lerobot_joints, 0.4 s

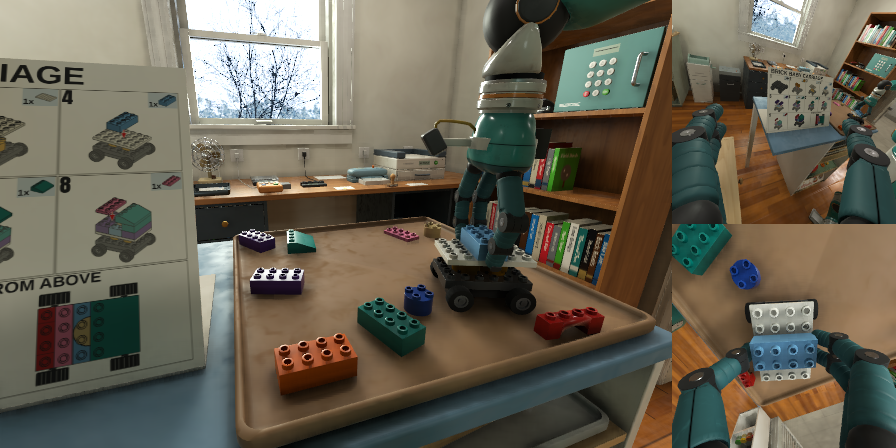R joints 63 116 -69 130 -81 65 -100, 289 -432 952, 4 -1 -100, 65 -76 3, 57, tips 0 -38 145, 12 37 146, -12 37 146. L joints 19 63 43 88 -59 88 -121, 421 456 1198, 58 -79 -19, -76 -61 22, 126, tips 0 75 145, 12 -74 147, -12 -74 147. Torso joints 481. Base. Head -45 17. Camera 173 -66 1081, 67 -68 -29, -71 -70 0
{"right_j1.pos": 63.0, "right_j2.pos": 116.3, "right_j3.pos": -69.2, "right_j4.pos": 129.6, "right_j5.pos": -81.3, "right_j6.pos": 65.1, "right_j7.pos": -100.1, "right_grip.pos": 45, "right_thumb_x.pos": 0.0, "right_thumb_y.pos": -37.5, "right_thumb_z.pos": 144.8, "right_index_x.pos": 11.5, "right_index_y.pos": 36.9, "right_index_z.pos": 146.3, "right_middle_x.pos": -11.5, "right_middle_y.pos": 36.9, "right_middle_z.pos": 146.1, "left_j1.pos": 18.5, "left_j2.pos": 62.6, "left_j3.pos": 42.6, "left_j4.pos": 88.2, "left_j5.pos": -58.8, "left_j6.pos": 88.1, "left_j7.pos": -121.4, "left_grip.pos": 100, "left_thumb_x.pos": 0.0, "left_thumb_y.pos": 75.2, "left_thumb_z.pos": 145.4, "left_index_x.pos": 11.5, "left_index_y.pos": -74.1, "left_index_z.pos": 146.5, "left_middle_x.pos": -11.5, "left_middle_y.pos": -74.1, "left_middle_z.pos": 146.5, "t1.pos": 480.6, "forward.pos": 0.0, "left.pos": 0.0, "turn_left.pos": 0.0, "pan.pos": -45.3, "tilt.pos": 17.0}

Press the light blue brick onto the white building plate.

{"right_j1.pos": 62.9, "right_j2.pos": 116.3, "right_j3.pos": -69.2, "right_j4.pos": 129.8, "right_j5.pos": -81.5, "right_j6.pos": 64.9, "right_j7.pos": -99.4, "right_grip.pos": 52, "right_thumb_x.pos": 0.0, "right_thumb_y.pos": -42.5, "right_thumb_z.pos": 145.2, "right_index_x.pos": 11.5, "right_index_y.pos": 41.3, "right_index_z.pos": 146.5, "right_middle_x.pos": -11.5, "right_middle_y.pos": 41.4, "right_middle_z.pos": 146.4, "left_j1.pos": 18.5, "left_j2.pos": 62.7, "left_j3.pos": 42.6, "left_j4.pos": 88.3, "left_j5.pos": -58.8, "left_j6.pos": 88.1, "left_j7.pos": -121.3, "left_grip.pos": 100, "left_thumb_x.pos": 0.0, "left_thumb_y.pos": 75.2, "left_thumb_z.pos": 145.4, "left_index_x.pos": 11.5, "left_index_y.pos": -74.1, "left_index_z.pos": 146.5, "left_middle_x.pos": -11.5, "left_middle_y.pos": -74.1, "left_middle_z.pos": 146.5, "t1.pos": 480.5, "forward.pos": 0.0, "left.pos": 0.0, "turn_left.pos": 0.0, "pan.pos": -45.3, "tilt.pos": 17.0}
